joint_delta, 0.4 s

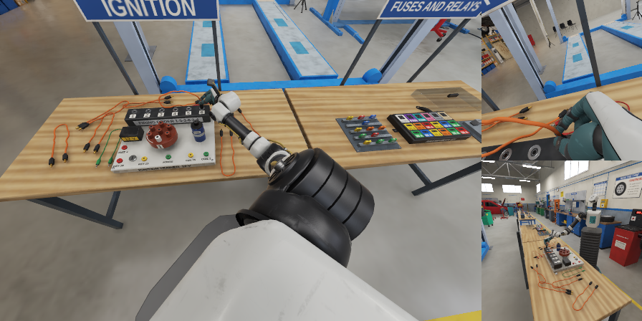R joints 20 35 77 24 -33 77, 622 -494 130, 74 40 -54, 50 -87 3, 0, tips 12 40 123, 18 54 124, 7 45 63, -10 42 56, -22 42 51. Torso joints 351. Base. Head -52 55. Camera 46 -57 640, 32 -45 -83, -79 -61 2

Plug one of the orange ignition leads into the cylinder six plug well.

R517489468510465473501t506531484i505472484m500500500r500500500l500500500 T499 B500500500
